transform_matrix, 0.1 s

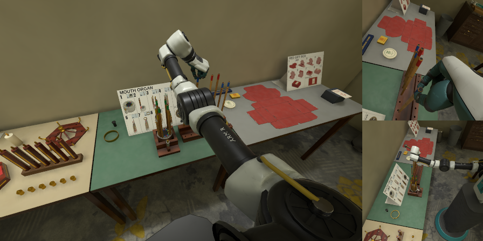R 613 -496 390, 23 -12 -96, -47 -88 0, 0, tips 15 34 124, 16 55 126, 6 44 67, -10 40 59, -21 40 54. Base. Head -32 44. Camera 63 -48 762, 61 -38 -70, -53 -85 0
matrix: 0.850 -0.473 0.232 0.613 -0.457 -0.881 -0.122 -0.496 0.262 -0.002 -0.965 0.390; gripper: 0.000; thumb: 0.015 0.034 0.124; index: 0.016 0.055 0.126; middle: 0.006 0.044 0.067; ring: -0.010 0.040 0.059; little: -0.021 0.040 0.054
base: 0.000 0.000 0.000
head: -0.558 0.770

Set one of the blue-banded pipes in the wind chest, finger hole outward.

matrix: 0.908 -0.337 0.247 0.605 -0.326 -0.941 -0.085 -0.482 0.261 -0.003 -0.965 0.404; thumb: 0.016 0.043 0.122; index: 0.018 0.047 0.122; middle: 0.006 0.043 0.066; ring: -0.010 0.041 0.057; little: -0.021 0.040 0.052
